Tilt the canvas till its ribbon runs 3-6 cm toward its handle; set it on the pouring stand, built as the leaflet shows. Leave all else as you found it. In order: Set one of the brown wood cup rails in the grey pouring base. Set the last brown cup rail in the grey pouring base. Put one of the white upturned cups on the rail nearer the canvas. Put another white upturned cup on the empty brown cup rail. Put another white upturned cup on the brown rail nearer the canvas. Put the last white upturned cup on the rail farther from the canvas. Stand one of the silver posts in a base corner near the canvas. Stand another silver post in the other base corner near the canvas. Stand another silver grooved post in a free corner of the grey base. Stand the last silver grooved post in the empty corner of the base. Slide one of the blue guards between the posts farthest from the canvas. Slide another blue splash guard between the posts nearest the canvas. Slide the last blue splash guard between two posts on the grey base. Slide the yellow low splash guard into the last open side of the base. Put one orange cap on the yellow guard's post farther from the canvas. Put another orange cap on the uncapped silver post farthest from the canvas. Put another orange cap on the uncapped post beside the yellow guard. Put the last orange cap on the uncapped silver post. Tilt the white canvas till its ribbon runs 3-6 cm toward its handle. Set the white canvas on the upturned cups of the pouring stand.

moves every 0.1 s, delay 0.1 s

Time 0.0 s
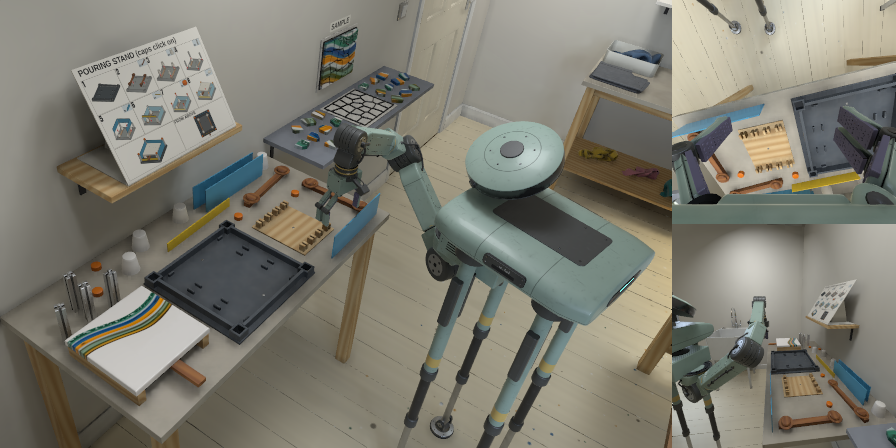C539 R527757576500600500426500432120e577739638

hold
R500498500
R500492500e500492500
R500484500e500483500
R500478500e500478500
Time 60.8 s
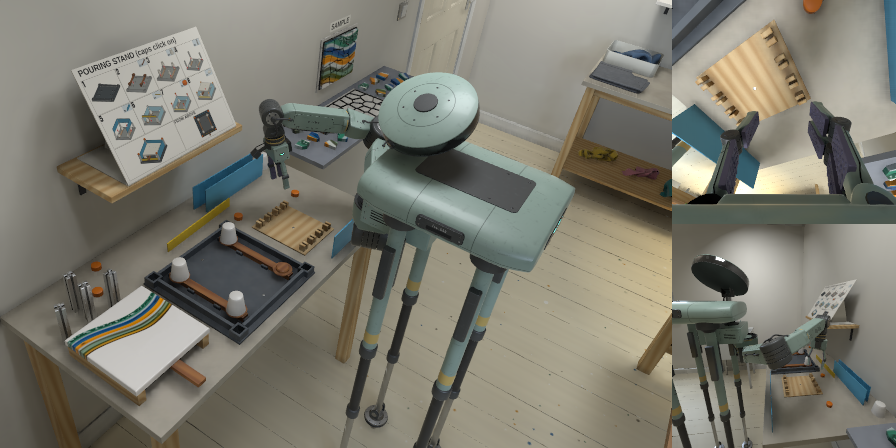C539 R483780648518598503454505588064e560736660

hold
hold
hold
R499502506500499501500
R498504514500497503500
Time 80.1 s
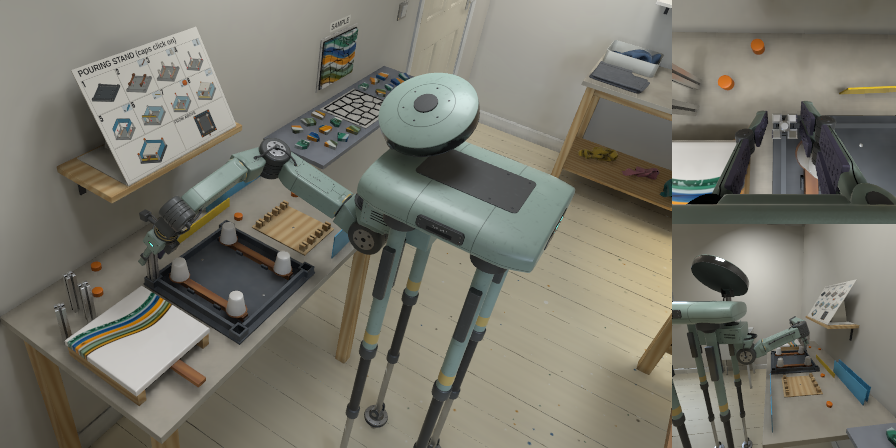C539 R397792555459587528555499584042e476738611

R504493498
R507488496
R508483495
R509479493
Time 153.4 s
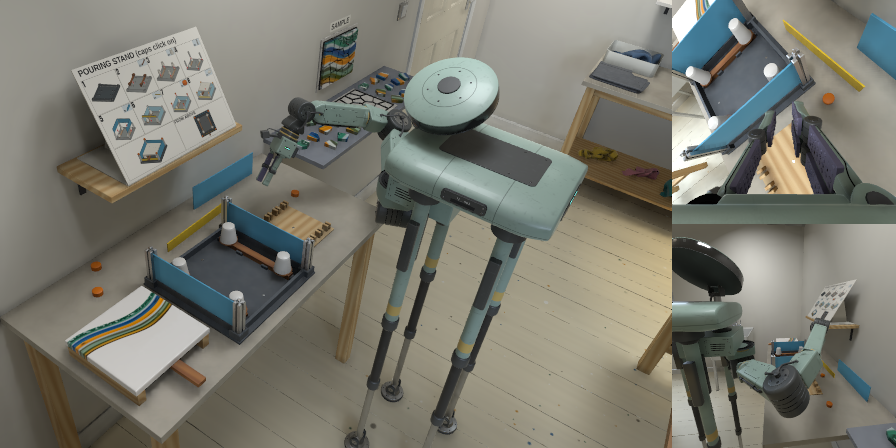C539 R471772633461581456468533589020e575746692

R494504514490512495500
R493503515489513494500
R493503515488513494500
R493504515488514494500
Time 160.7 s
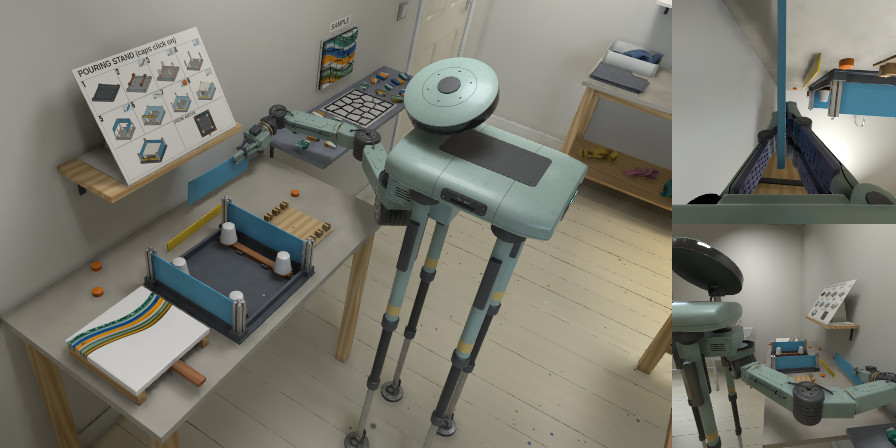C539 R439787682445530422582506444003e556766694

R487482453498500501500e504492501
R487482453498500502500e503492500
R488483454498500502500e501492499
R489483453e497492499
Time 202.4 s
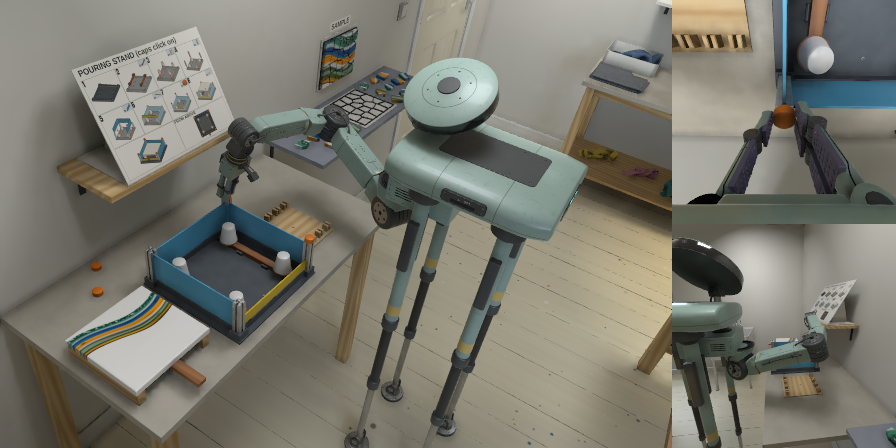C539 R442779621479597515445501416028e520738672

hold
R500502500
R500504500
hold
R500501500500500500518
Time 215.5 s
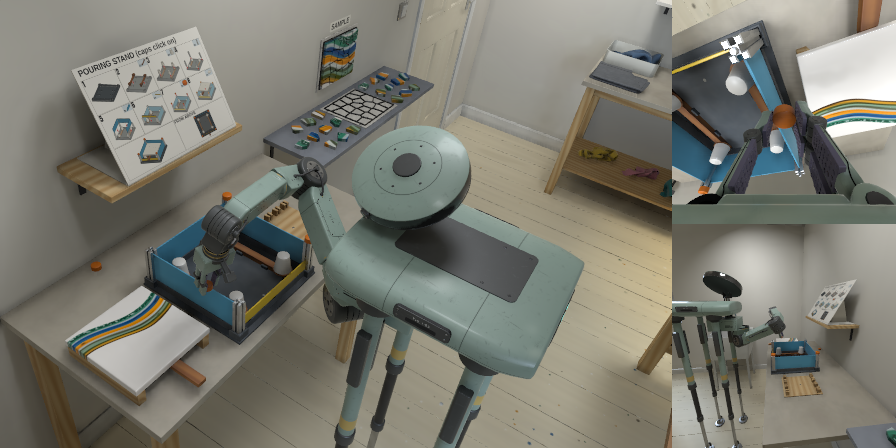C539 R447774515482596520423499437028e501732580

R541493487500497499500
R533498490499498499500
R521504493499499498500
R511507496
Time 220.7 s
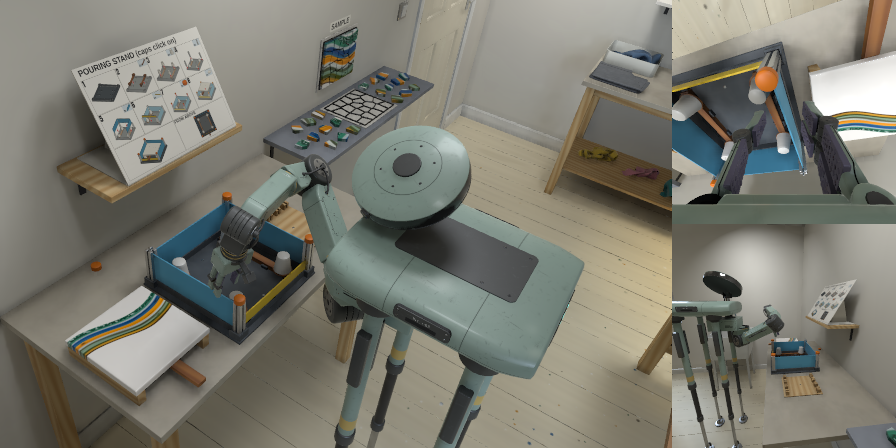C539 R453771514482596523425501434046e504729579

R449513516504500504500
R448513517504500505500
R448513518504500505500
R447514520504500505500
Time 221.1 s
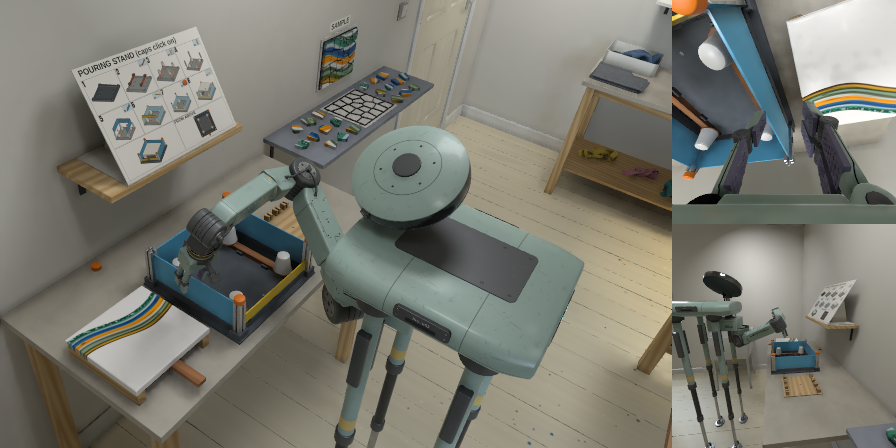C539 R430777520477593528425501434046e497731577

R449515519504500505500
R450516521504500506500
R451518522504500506500
R453521523505500505500
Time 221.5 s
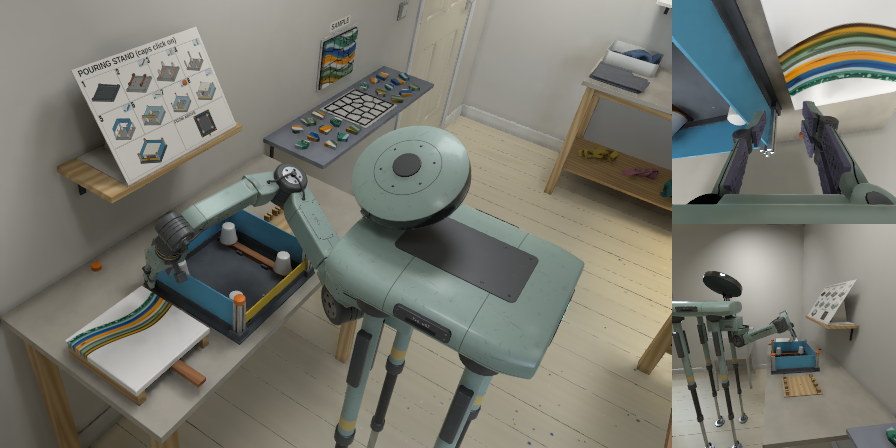C539 R408784529471590533424500435046e489735574

R453524523505499505500
R455528523504499506500
R458531524504500506500
R460533524504500505500
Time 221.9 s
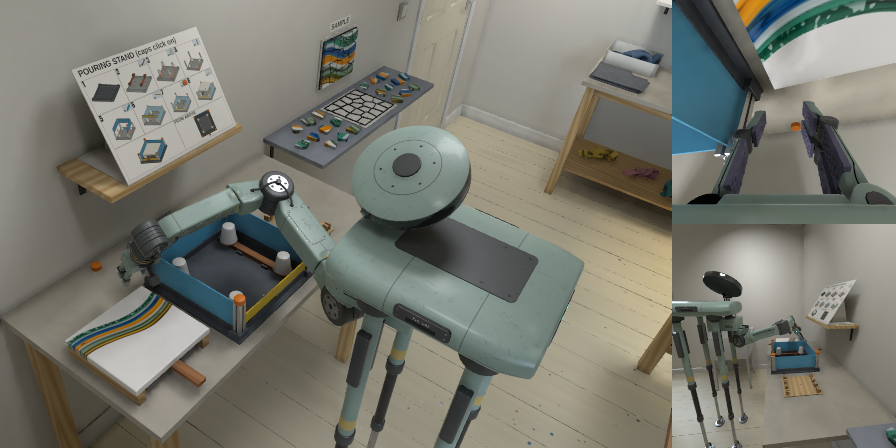C539 R388795539466585539424499435046e481740571

R461531524504499504500
R462526527503499503500e484524494
R463518529e487521494
R464507532498499500500
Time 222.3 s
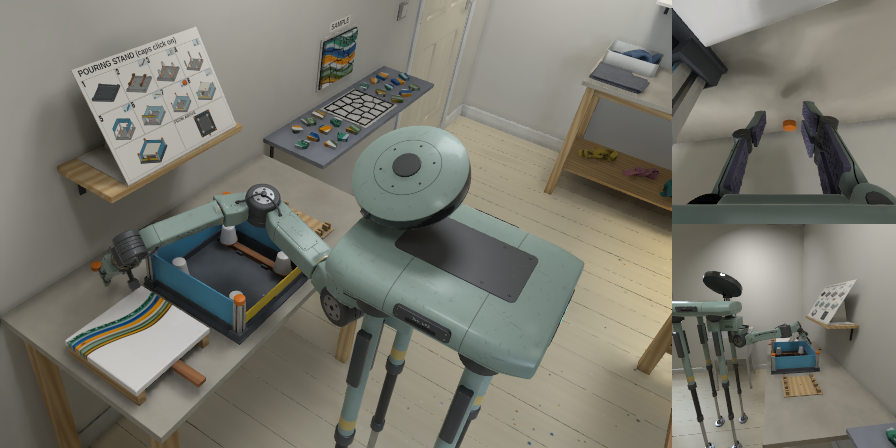C539 R371807550462582543424499435046e473749568

R466496532497499498500
R471491529496499497500
R477491524496499496500
R484497517497499497500
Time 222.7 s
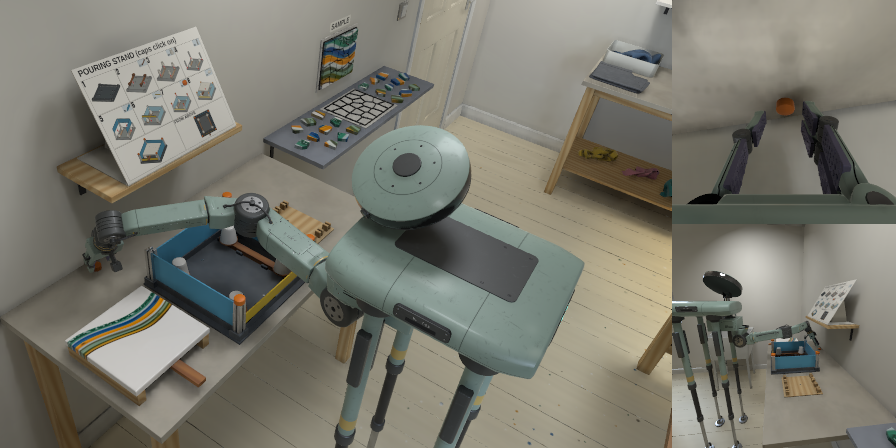C539 R357805563466586538425500434046e466754562

R491503509498499499500
R496504504
hold
hold
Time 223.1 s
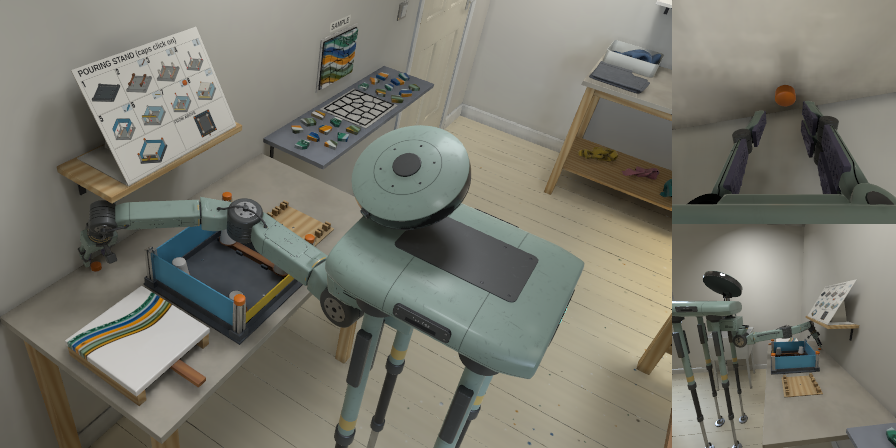C539 R354806566468588536425500433046e463755557

hold
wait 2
R499500500
hold
hold
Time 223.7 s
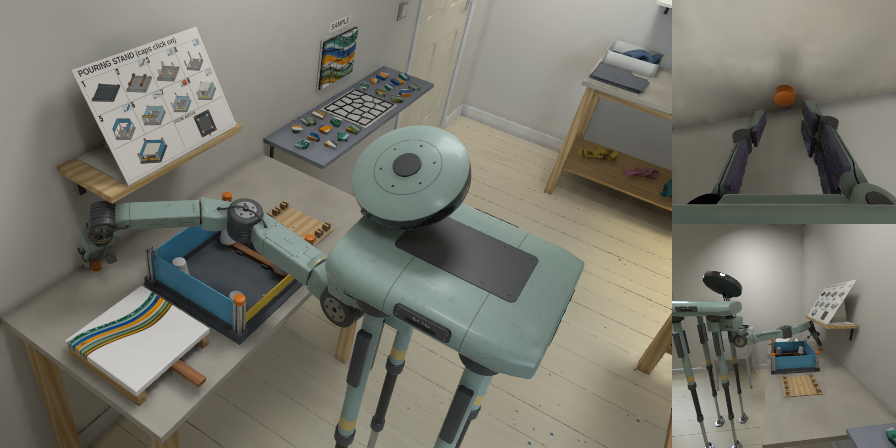C539 R353806566467587536425500433046e463755557

hold
R500504499
R499508499
R499513500
R500515500
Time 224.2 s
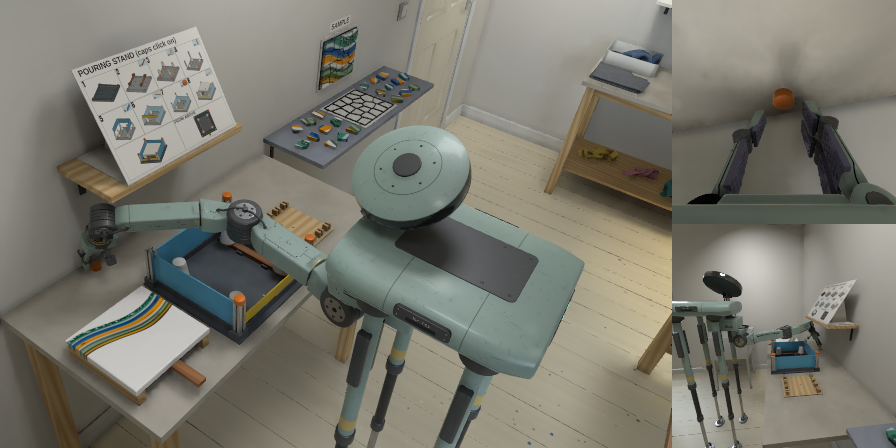C539 R353808566467588536425500433046e462756557

R500513500
R500508500
R500504500
hold
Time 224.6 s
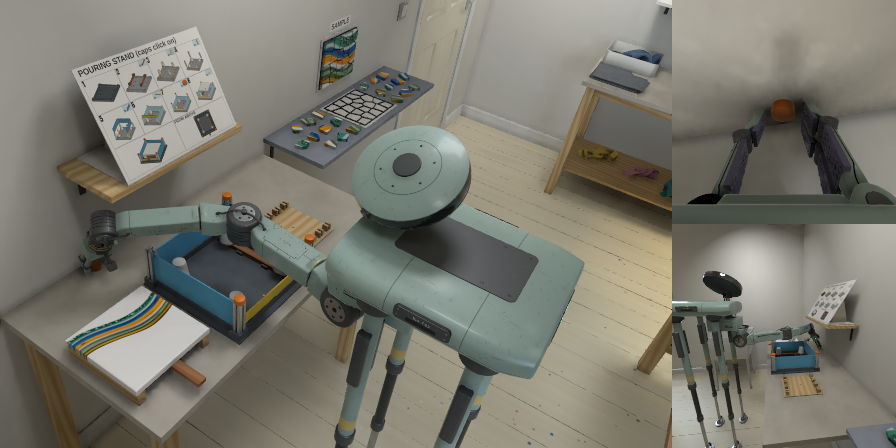C539 R353813566468588536425500433046e462759558

hold
R500500500500500500475
hold
hold
hold
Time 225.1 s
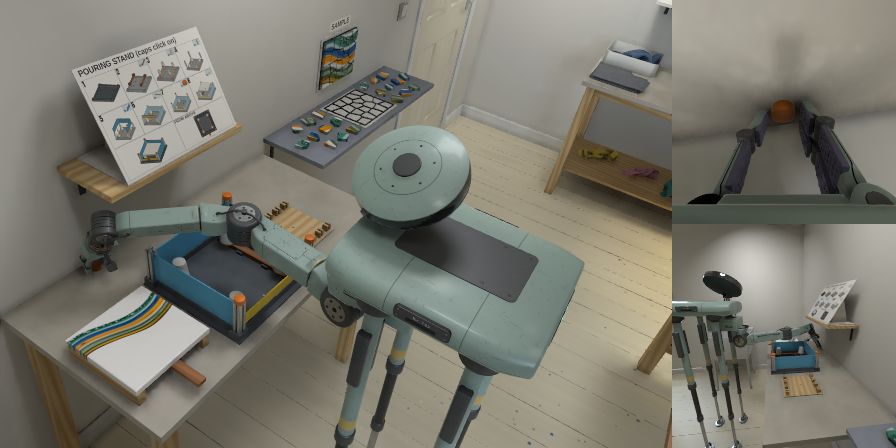C539 R353813566467588536425500433036e462759558

hold
hold
hold
hold
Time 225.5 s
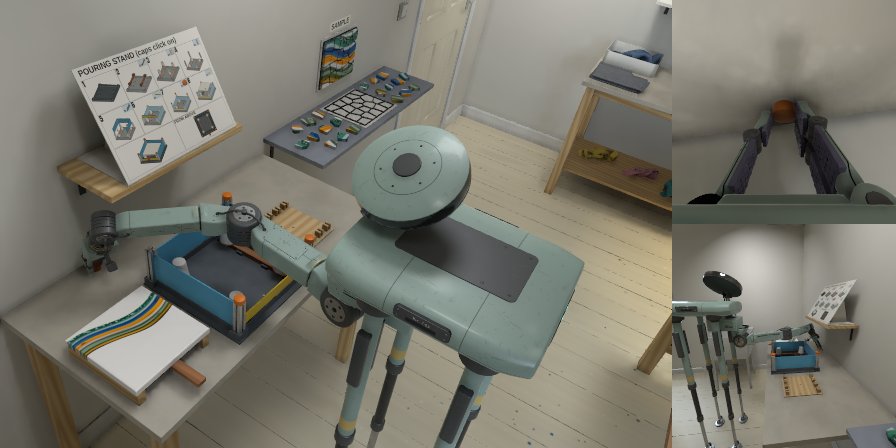C539 R353813566467588536425500433029e462759558

R500500500500500500490
hold
hold
hold
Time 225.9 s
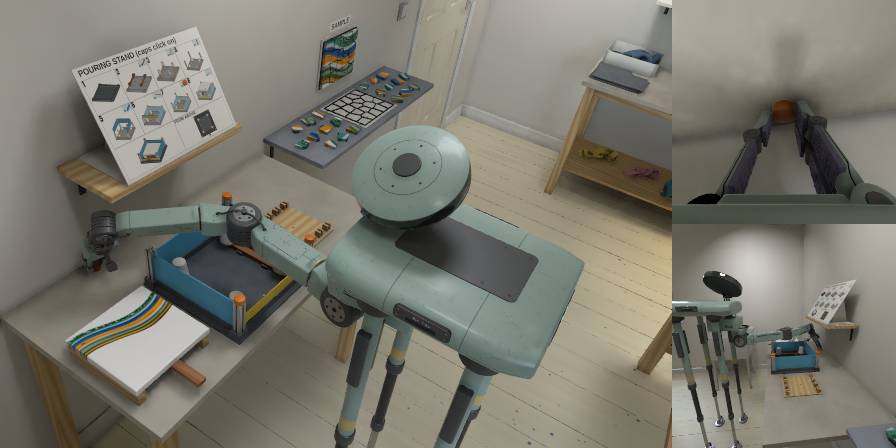C539 R353813566467588536425500433028e462759558

hold
R500494500
R501488500
R504484497501500500500
R508486493502500501500
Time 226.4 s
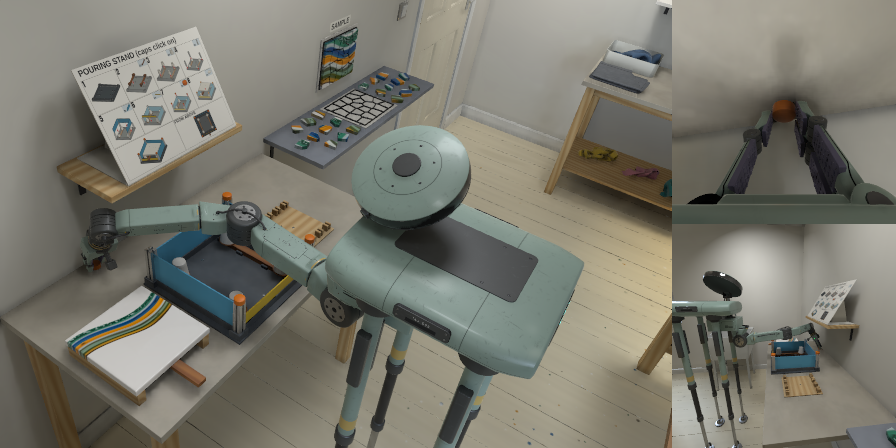C539 R353811566467587536425500433028e462758558

R516492487503500502500
R523498483504500503500
R527497481504500503500
R528490481502500502500
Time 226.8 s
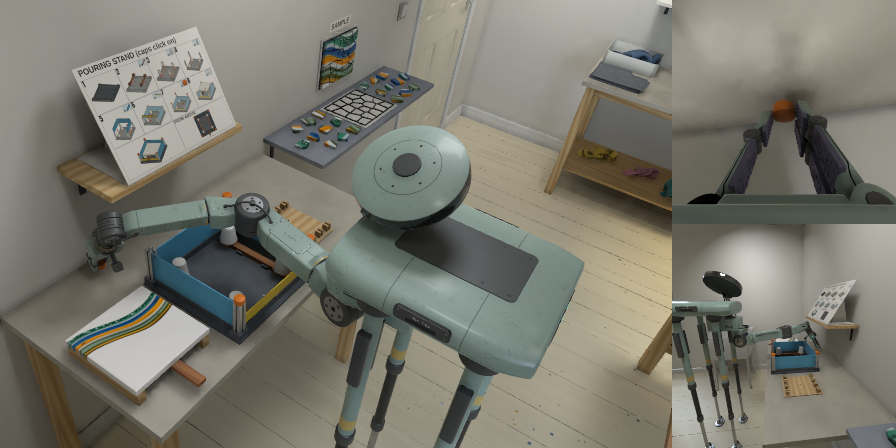C539 R360807561464584540426500433028e468753563

R527478483501500501500
R527467485e517481509
R526460488
R525456490499500499500
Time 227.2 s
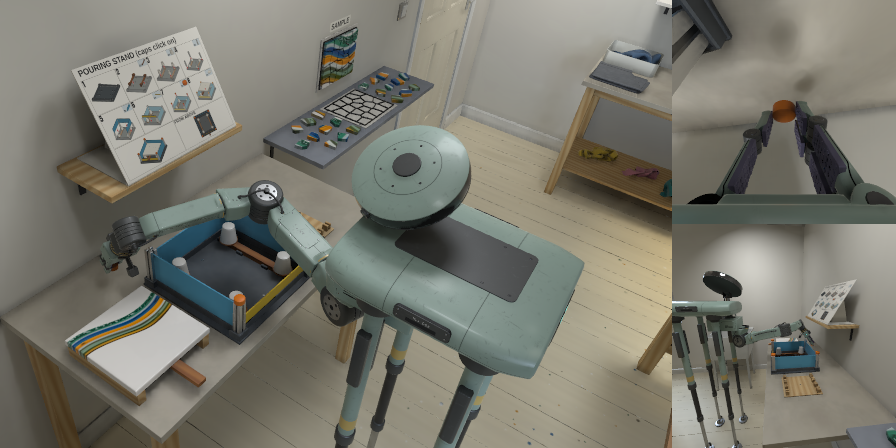C539 R372798554462582542426500433028e476746569

R526456494498500498500
R528457498497500498500e520481506
R531463501496500497500e519494511
R532472504496501496500e518501512
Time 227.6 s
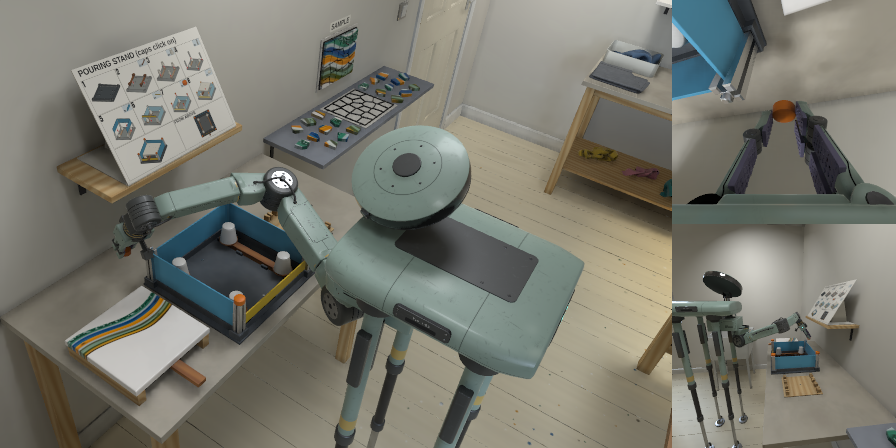C539 R384780551463584540426499433028e484736572

R529482506497501496500e518500511
R524492505498500497500
R516501503
R508507502499501499500
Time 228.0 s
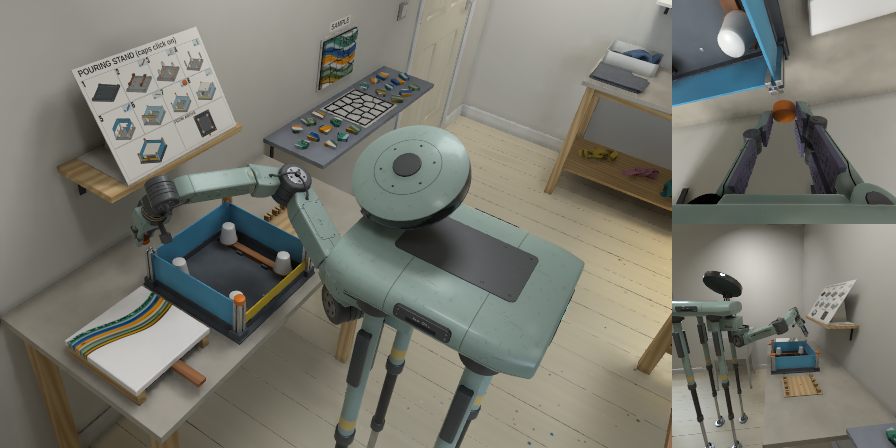C539 R396771553467587537426500433028e492736577

R503506501
hold
hold
R499505500500500499500
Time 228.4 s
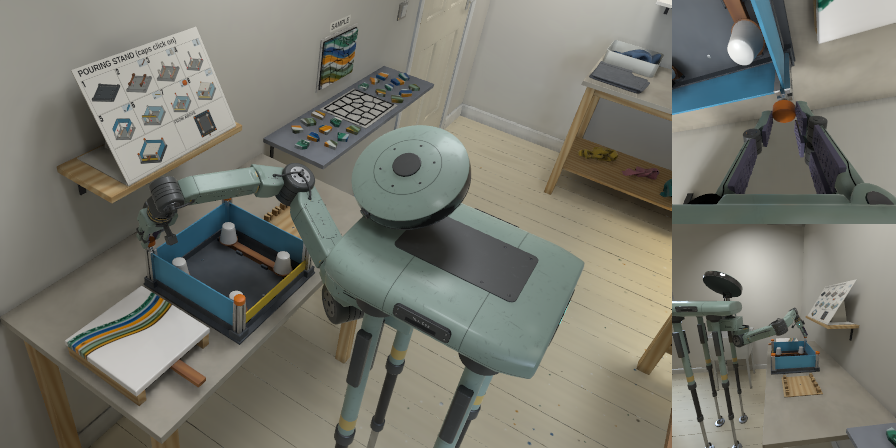C539 R399773554468587536425500434028e494737578

R499509500501499499500
R499510500
R500508500
R500508500
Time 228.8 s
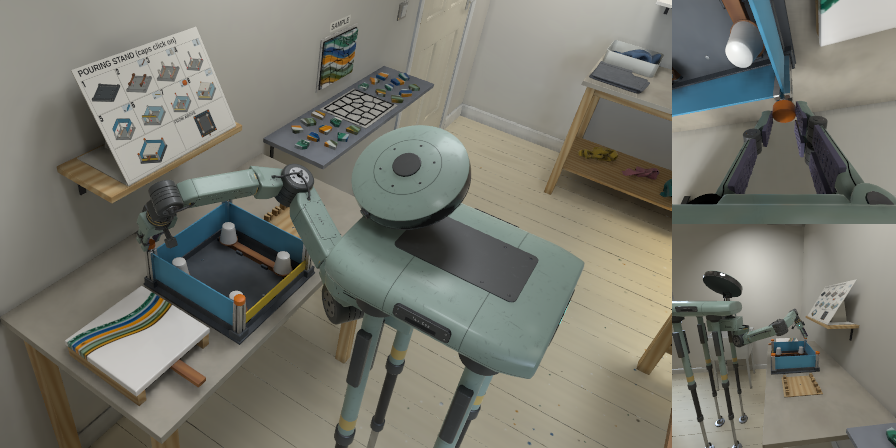C539 R398776554468587537426501433028e493738579

R500508500
R500508500
R500510500
R500514500
